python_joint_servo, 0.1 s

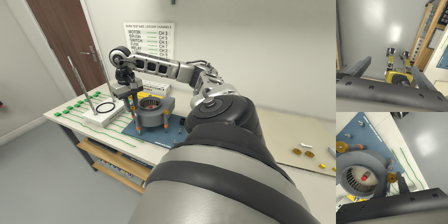R joints 58 76 -47 104 -94 103 -135, 394 -408 181, 0 0 -100, 34 94 0, 26. L joints 155 41 -110 105 -38 103 -119, 300 164 442, 0 0 -100, 0 -100 0, 110. Torso joints 406. Base. Head -66 38. Camera 75 -79 491, 32 -72 -61, -91 -41 0
right.servo_j([1.010, 1.326, -0.816, 1.816, -1.648, 1.802, -2.361])
right.gripper.move(0.026)
left.servo_j([2.714, 0.710, -1.927, 1.833, -0.656, 1.789, -2.072])
left.gripper.move(0.110)
torso.move(0.406)
base.move(0.000, 0.000, 0.000)
head.move(-1.153, 0.662)

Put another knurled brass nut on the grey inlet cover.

right.servo_j([0.979, 1.370, -0.816, 1.868, -1.628, 1.766, -2.334])
right.gripper.move(0.000)
head.move(-1.152, 0.662)
